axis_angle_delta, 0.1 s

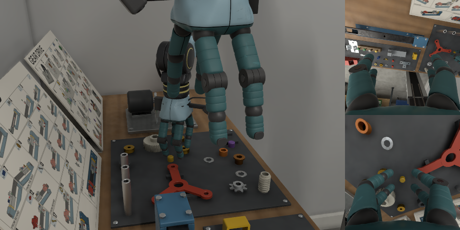R 403 -207 898, 0 0 -100, 62 78 0, 35, tips 18 -26 131, 19 26 131, -19 26 131, -19 -26 131. L 489 163 1156, 0 0 -100, 0 -100 0, 112, tips 19 66 131, 19 -66 131, -19 -66 131, -19 66 131. Base. Camera 627 473 1286, -28 -88 -39, -95 31 -2

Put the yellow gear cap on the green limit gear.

right position: 0.0 0.0 -0.5; gripper: 3.0; thumb: 0.0 0.5 0.0; index: 0.0 -0.5 0.0; middle: 0.0 -0.6 0.0; ring: 0.0 0.5 0.0
left position: 0.0 0.0 0.0
base: 0.0 0.0 0.0
